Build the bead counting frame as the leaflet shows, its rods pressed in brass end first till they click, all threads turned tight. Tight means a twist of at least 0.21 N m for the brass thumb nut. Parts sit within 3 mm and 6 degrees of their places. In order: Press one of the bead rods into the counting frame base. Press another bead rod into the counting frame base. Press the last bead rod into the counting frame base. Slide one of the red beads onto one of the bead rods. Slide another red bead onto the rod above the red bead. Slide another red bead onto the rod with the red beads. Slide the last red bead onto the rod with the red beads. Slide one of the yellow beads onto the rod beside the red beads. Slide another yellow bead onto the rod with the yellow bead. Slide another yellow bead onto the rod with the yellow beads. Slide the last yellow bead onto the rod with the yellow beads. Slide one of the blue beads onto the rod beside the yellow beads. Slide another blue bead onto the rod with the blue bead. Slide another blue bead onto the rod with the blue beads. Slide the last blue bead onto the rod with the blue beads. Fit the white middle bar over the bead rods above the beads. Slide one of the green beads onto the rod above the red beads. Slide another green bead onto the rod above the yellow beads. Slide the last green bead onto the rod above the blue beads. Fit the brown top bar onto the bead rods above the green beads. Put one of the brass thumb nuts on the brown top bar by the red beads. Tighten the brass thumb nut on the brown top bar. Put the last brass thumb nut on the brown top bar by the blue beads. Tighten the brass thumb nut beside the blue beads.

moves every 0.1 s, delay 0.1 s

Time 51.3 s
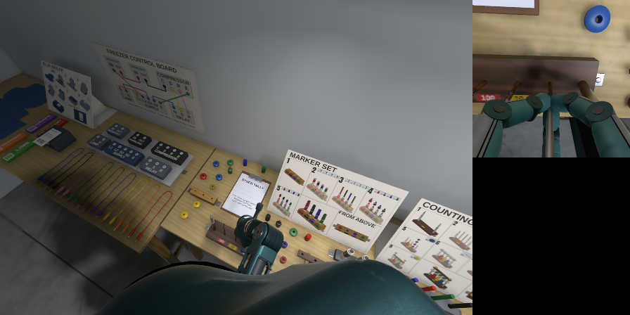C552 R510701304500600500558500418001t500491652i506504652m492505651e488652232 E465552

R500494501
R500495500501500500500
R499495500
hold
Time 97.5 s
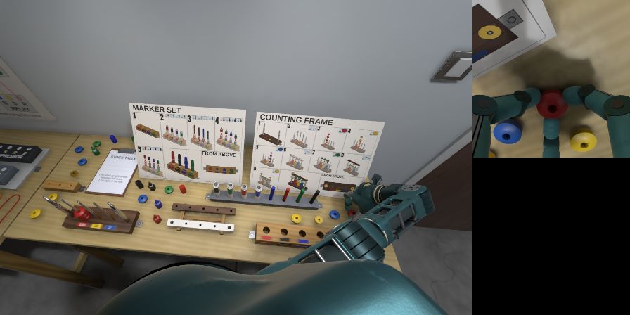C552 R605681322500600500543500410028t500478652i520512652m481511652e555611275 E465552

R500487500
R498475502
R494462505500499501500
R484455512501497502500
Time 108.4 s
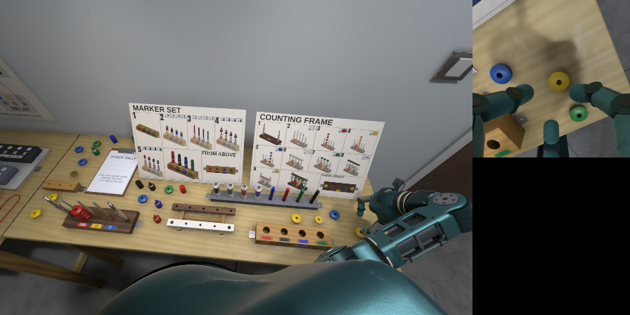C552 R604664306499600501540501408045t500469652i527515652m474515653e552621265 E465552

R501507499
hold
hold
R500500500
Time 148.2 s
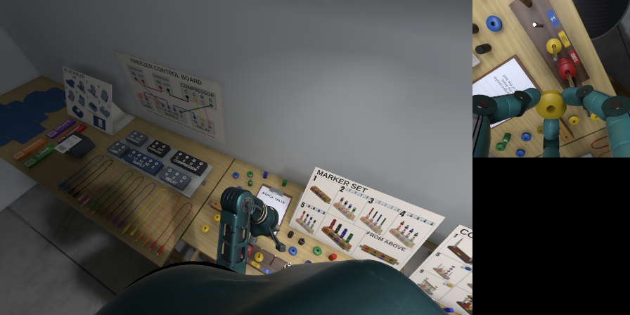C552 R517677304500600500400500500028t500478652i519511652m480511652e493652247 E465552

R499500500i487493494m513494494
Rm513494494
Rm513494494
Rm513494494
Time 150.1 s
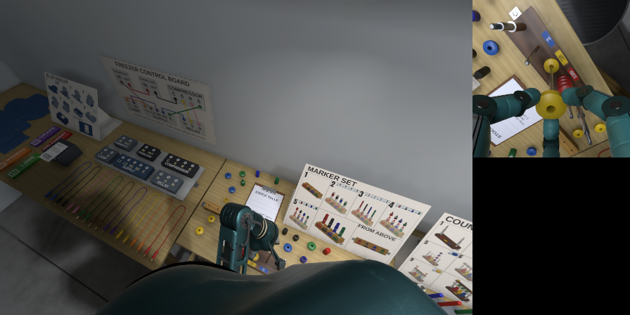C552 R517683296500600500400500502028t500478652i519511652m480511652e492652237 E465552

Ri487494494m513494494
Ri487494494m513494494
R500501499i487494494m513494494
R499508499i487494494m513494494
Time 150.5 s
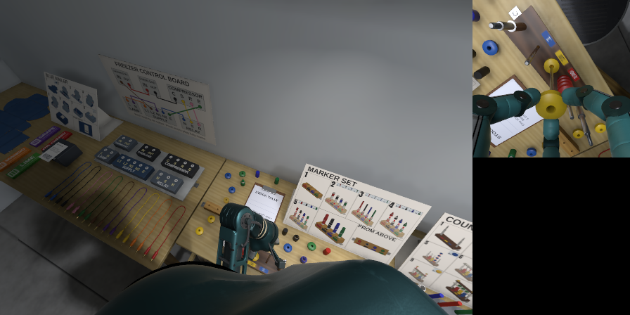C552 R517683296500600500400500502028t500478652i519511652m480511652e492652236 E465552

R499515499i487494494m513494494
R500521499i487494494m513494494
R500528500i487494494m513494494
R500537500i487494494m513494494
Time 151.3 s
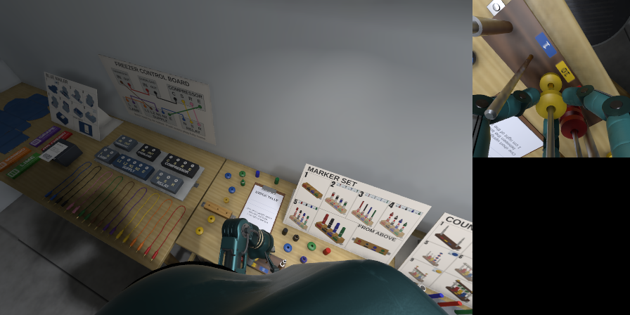C552 R517708295500600500400500502030t500477652i520511652m479512652e491652231 E465552

R500514500t500498500i501501500m499501500
R500506500t500497500i502501500m498501500
Rt500494500i505503500m495503500
Ri505503500
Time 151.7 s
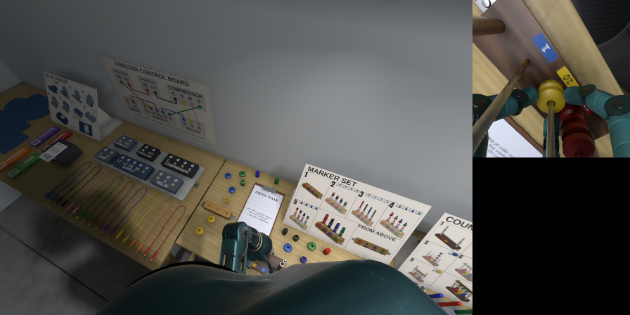C552 R517713295500600500400500502037t500473652i523513653m477513652e491652230 E465552

hold
hold
Rt500499501
R500497500
R500490500
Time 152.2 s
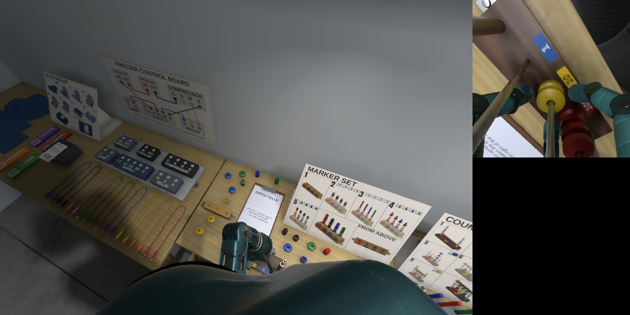C552 R517713295500600500400500502044t500470652i526515653m473515652e491652230 E465552

R500479500
R500464500
R500452500
R500447500
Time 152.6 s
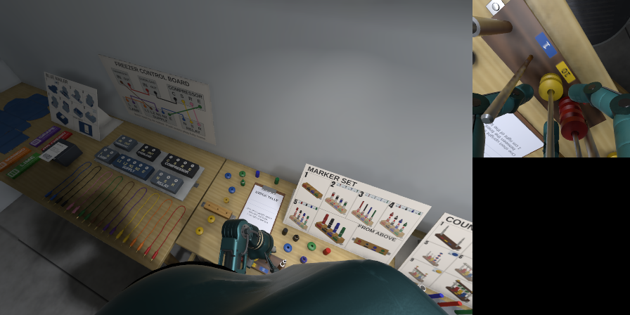C552 R517701295500600500400500502045t500469653i526515653m473515652e491652231 E465552

R500449500
R500457501
R498468507500499500500
R495480521502496499500
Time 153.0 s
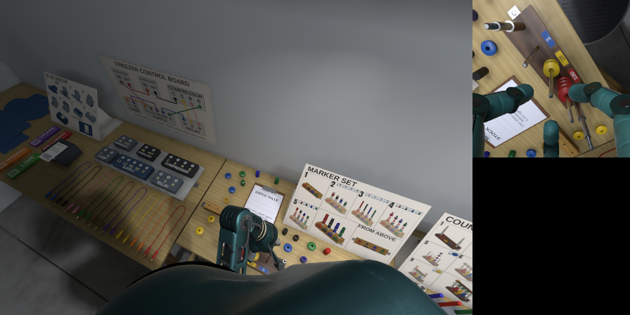C552 R517683296500600501400500502045t500469653i526515653m473515652e491652236 E465552

R490489535503493499500
R482496544502493500500
R475502547501495500500
R470508546500496500500
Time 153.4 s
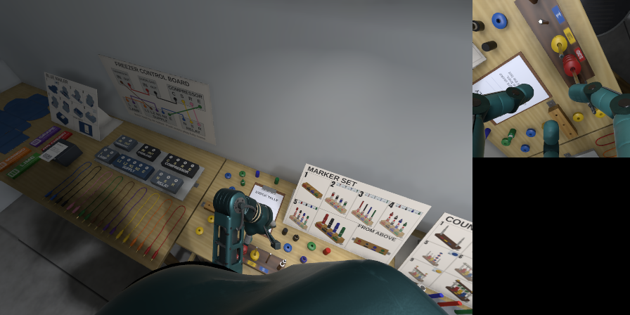C552 R511677312501600504400501493045t500469653i526515653m473515652e492651252 E465552

R466514541499497501500
R463520535499498501500
R462525528499498500500
R462532518
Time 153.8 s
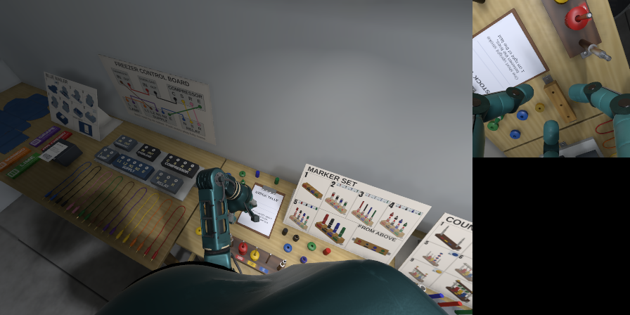C552 R498683327501600502401501489045t500469653i526515653m473515652e489649262 E465552

R463538510500498500500
R464541506
R465541505501498501500
R469537504501498500500
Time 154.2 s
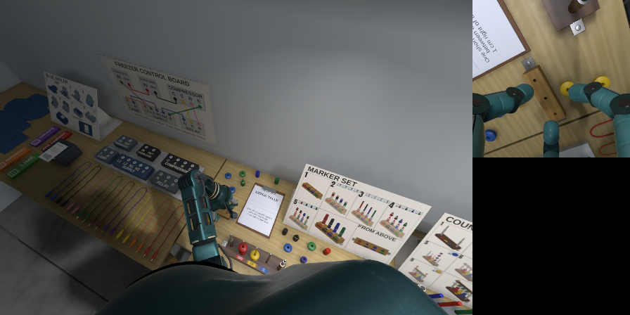C552 R482698333502600501401502487045t500469653i526515653m473515652e483647267 E465552

R475531503
R484522501
R493514500501499501500
R498506500
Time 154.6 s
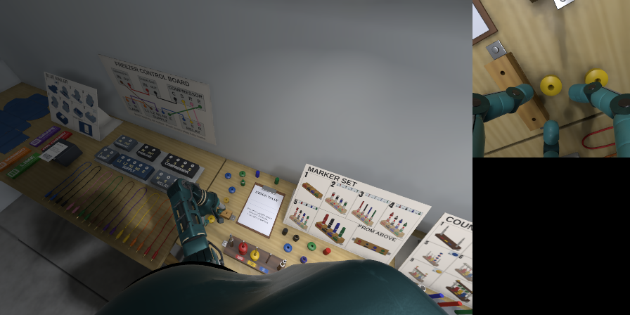C552 R471712334502600501401502485045t500469653i526515653m473515652e478645270 E465552

hold
hold
R500507500500499499500
R501515500501498497500
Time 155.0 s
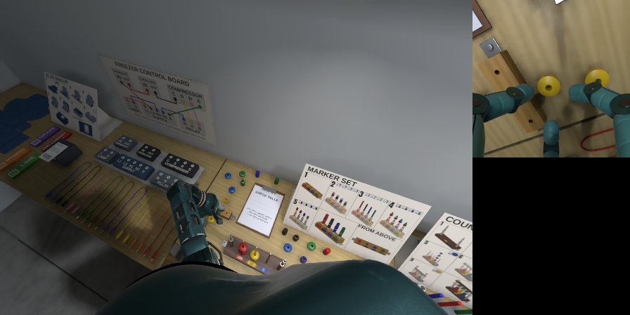C552 R471714334502600502401502484045t500469653i526515653m473515652e478645271 E465552

R501522501
R501524501501500499500
R501520501
R501514500t500504500i497498500m502499500
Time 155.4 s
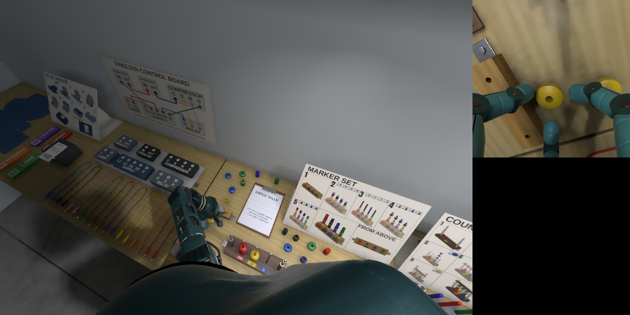C552 R471722334504600503402505483045t500469653i526515653m473515652e477644273 E465552

R500507500t500509500i492496500m507496500
Rt500512500i490494500m510494500
Rt500506500i496497500m509495500
Rt500502499m501499499
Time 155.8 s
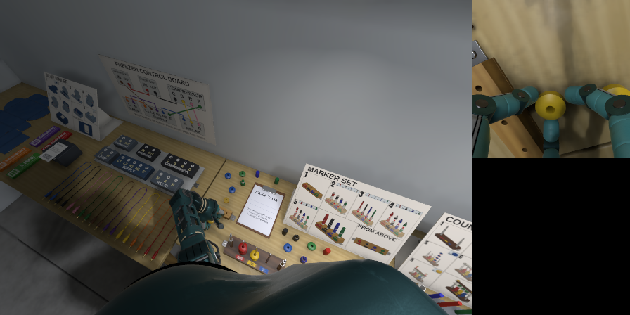C552 R471726335504600504402505483030t500478653i520512653m479512653e476643274 E465552

Rt500505497i494497497m505497497
Rt500509496i489494495m509495495
R500499500t500508497i490494496
R500491500
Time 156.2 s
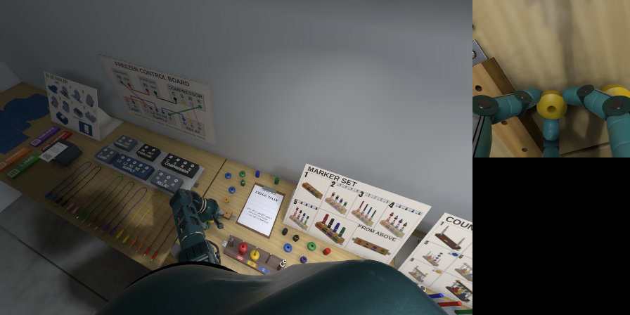C552 R471726334504600504402505483029t500478652i520511652m479512652e476643274 E465552

R500482499m509495496
R499472499t500508497i490494496
R501464498i490494495m510494496
R513462498500501500500t500509496i488493494m511494495
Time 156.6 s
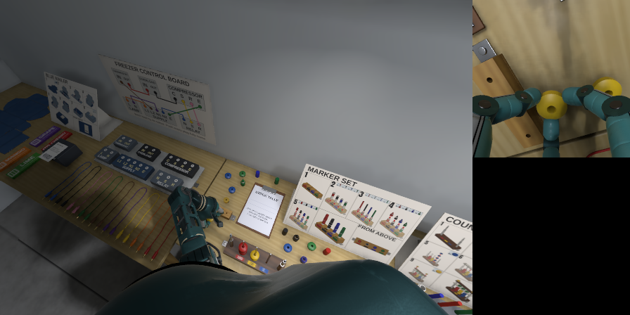C552 R471718334504600504402505483029t500478652i520511653m479512652e477645271 E465552

R527465497499502501500t500510496i487493494m512493495
R537465497498503501500
R542464496499503501500
R543464494499503501500
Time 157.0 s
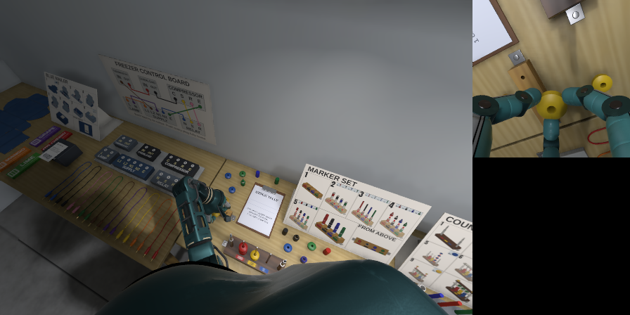C552 R481702333503600503401503485028t500479652i519511652m480512652e483647267 E465552

R542465491499503501500
R541468484500503500500
R539471475500503500500
R536475466500503500500
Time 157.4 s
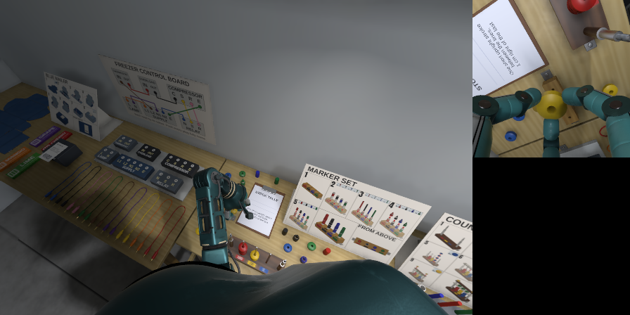C552 R501686327501600503401501490028t500479652i519511652m480512652e490649260 E465552

R532480460501504500500
R528488455500504499500
R523496453499504499500
R515502455498505500500
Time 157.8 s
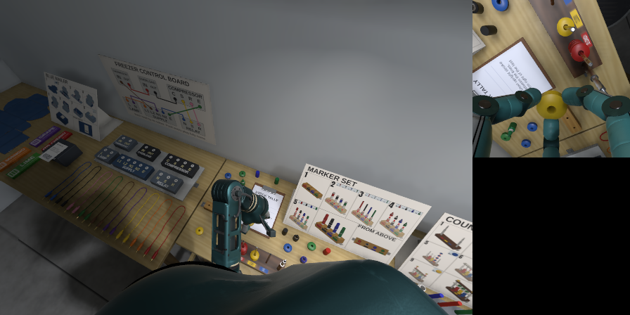C552 R513679312501600504400501495028t500479652i519511652m480512652e492651251 E465552

R507506462497506501500
R502510477497504501500
R500512491
R500508498
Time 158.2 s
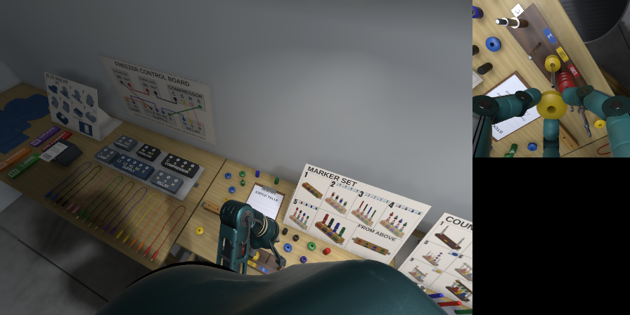C552 R517681296500600501400500502028t500479652i519511652m480512652e492652238 E465552

R500503500499500499500
hold
hold
R500506499
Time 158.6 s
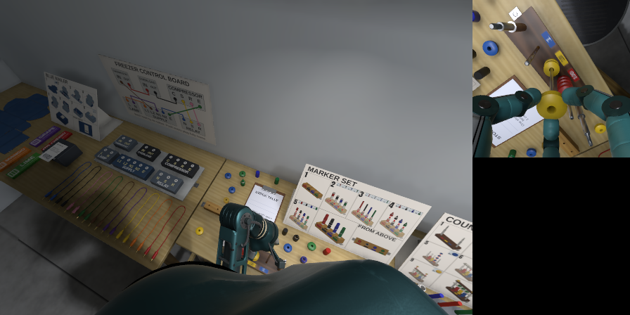C552 R517683296500600500400500502028t500479652i519511652m480512652e492652236 E465552

R500513499
R500520499
R501525500
R501533500
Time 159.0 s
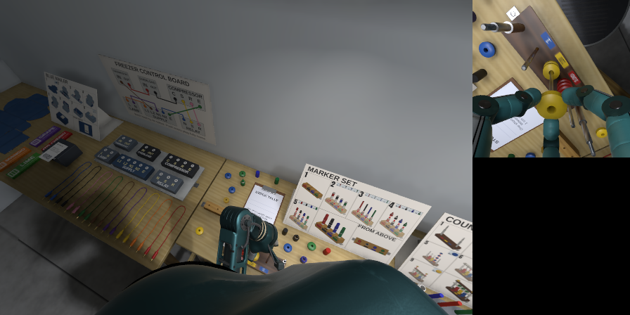C552 R517688295500600500400500502028t500479652i519511652m480512652e491652234 E465552

R500539500t500507497i490495496m509495496
R499539500t500503499i497498499m503498499
R500535500t500499500i501500500m499500500
R500525499t500499500i501501500m499501500
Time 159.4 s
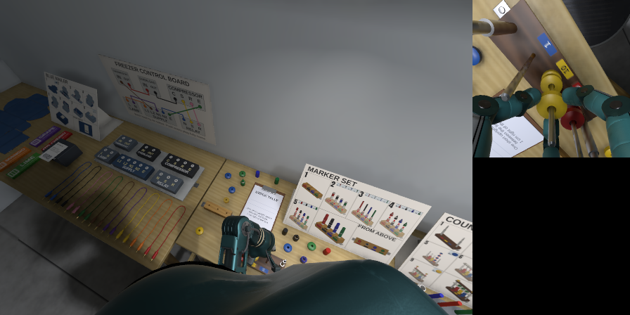C552 R517704295500600499400500502029t500478652i520511653m479512652e491652231 E465552

R500515500t500498500i501501500m499501500
R500507500t500498500i502501500m498501500
Rt500494500i504503500m495503500
Rt500493500i505503500
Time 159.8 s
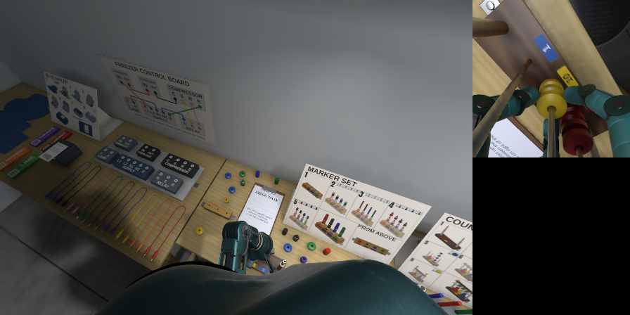C552 R517711295500600500400500502033t500476653i522512653m477513653e491652231 E465552

Rm497502500
hold
hold
R500492500
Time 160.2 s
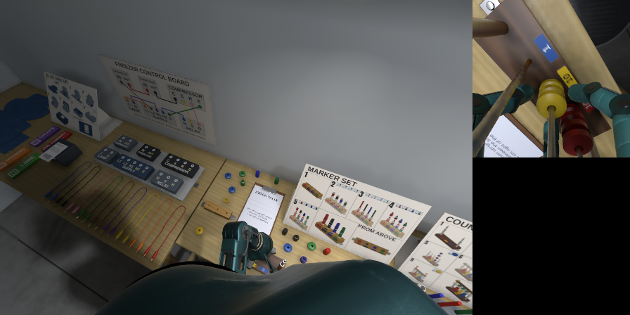C552 R517711295500600500400500502045t500469653i526515653m473515653e491652230 E465552

R500482500
R500468500
R500457500
R500451501
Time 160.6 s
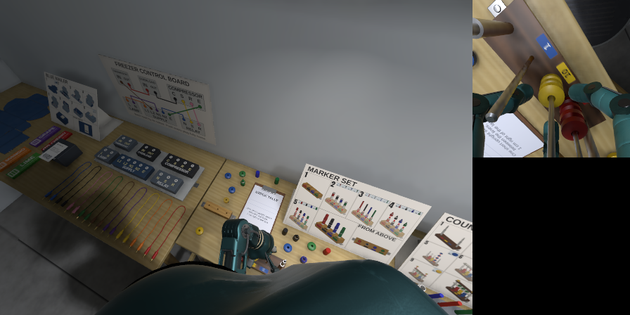C552 R517701295500600500400500502045t500469653i527515653m473515653e491652231 E465552

R500451501
R499457501
R499466503500500501500
R495478516502497500500
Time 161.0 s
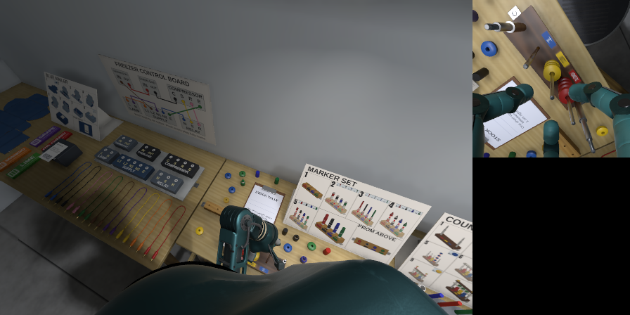C552 R517682296500600500400500502045t500469653i527515653m473515653e492652238 E465552

R490488530504494499500
R482494539505494500500
R476499543504495500500
R470503543503496501500
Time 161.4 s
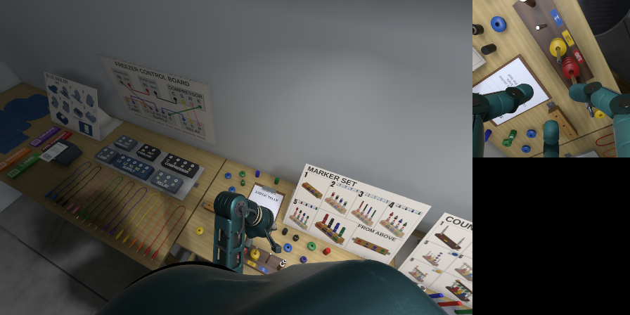C552 R513677307501600505400501495045t500469653i527515653m473515653e492652246 E465552

R467507540
R463513534
R461519526500500501500
R460526514499501501500
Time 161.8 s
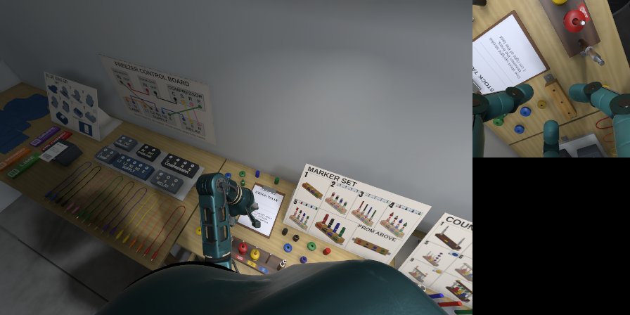C552 R499680324500600508400501492045t500469653i527515653m473515653e489650259 E465552

R460532504498502501500
R460534497498503501500
R461534493498504501500
R461534491498504500500
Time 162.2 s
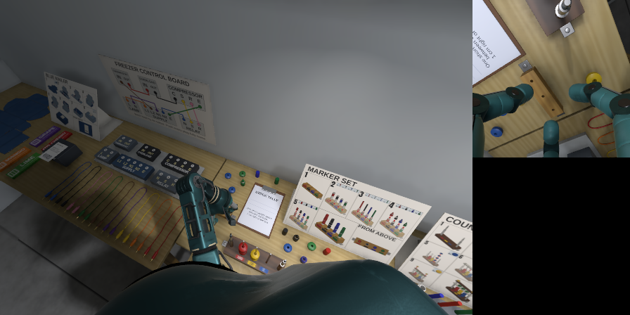C552 R481693327500600505400500495045t500469653i527515653m473515653e484649262 E465552

R461533492497504500500
R465529493498504501500
R471525493498503501500
R482519495
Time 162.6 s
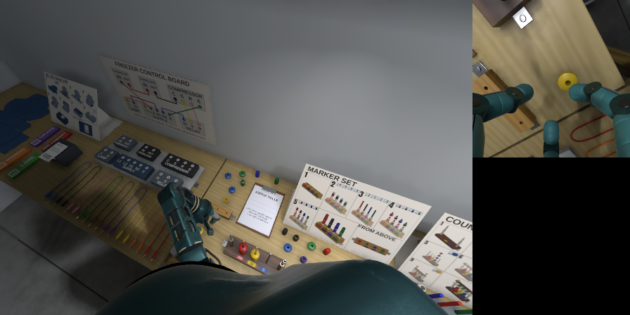C552 R465707324500600501400500501045t500469653i527515653m473515653e478647265 E465552

R491513497500501500500
hold
hold
R500500500
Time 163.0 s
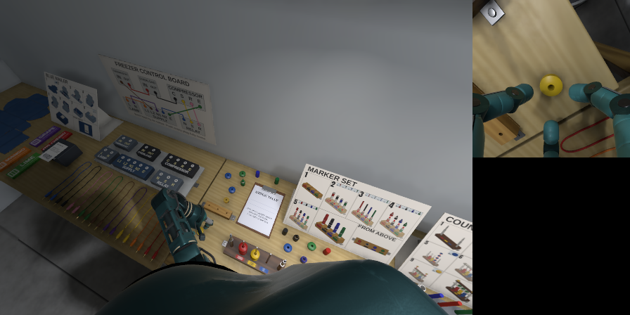C552 R460713322500600500400500503045t500469653i527515653m473515653e475646266 E465552

hold
R500501500
R500507500
R501515500
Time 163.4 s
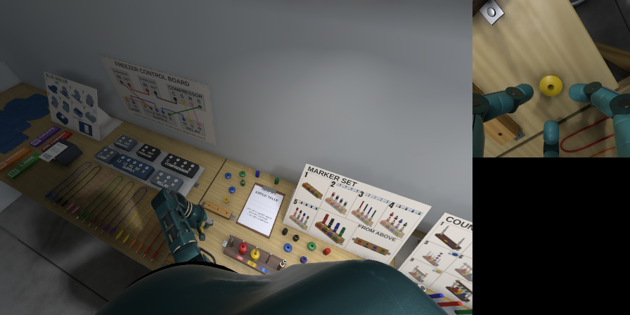C552 R460715322500600500400500503045t500469653i527515653m473515653e475646267 E465552

R501522500
R500525500
R499521500
R499514500t500503500i497498500m503498500
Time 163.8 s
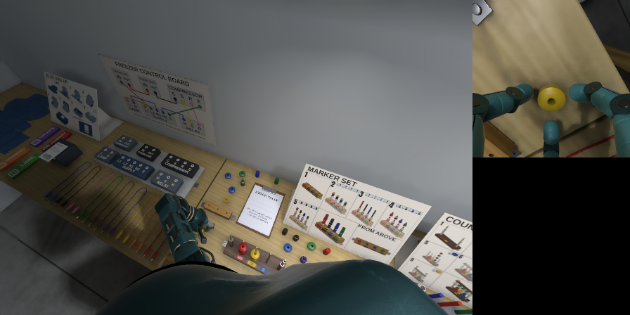C552 R460723322500600500400500503045t500469653i527515653m473515653e474645268 E465552

R500507500t500509500i492495500m508496500
Rt500508500i494497500m506497500
Rt500505499i493496498m506497498
Rt500508497i489494495m510494496
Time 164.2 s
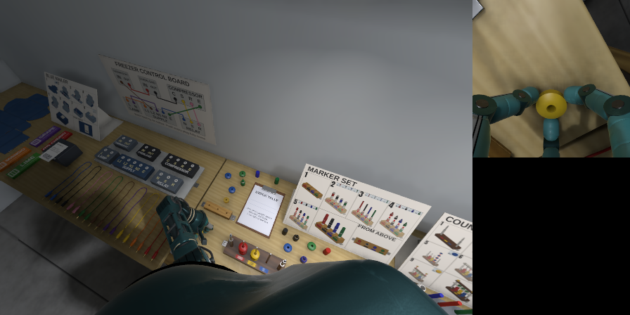C552 R460726322500600500400500503031t500477653i521512653m479512652e473644270 E465552

Rt500510496i486492494m513492494
hold
R500499500
R500492500
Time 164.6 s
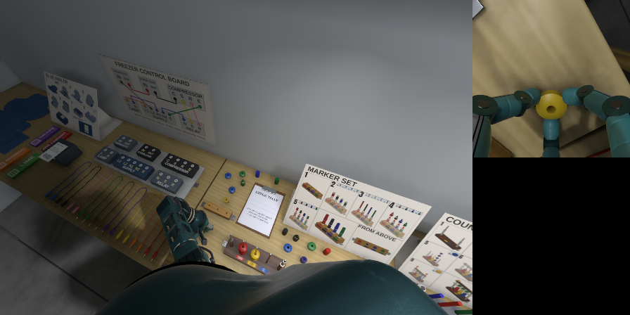C552 R460726322500600500400500503028t500478652i519511652m480511652e473644269 E465552

R500484500
R503475501
R507470502
R519467505
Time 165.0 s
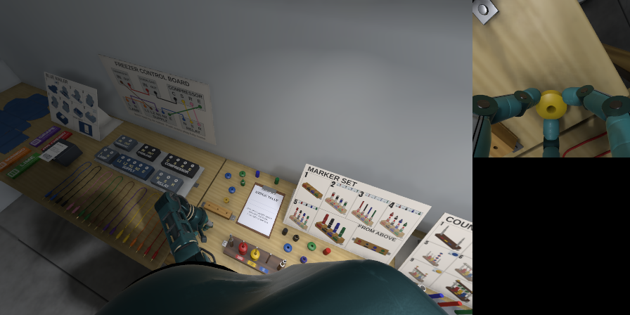C552 R461716323500600501400500503028t500478652i519511652m480511652e476646267 E465552

R532467508500499500500
R539467509
R541467509501499500500
R542467509501499500500
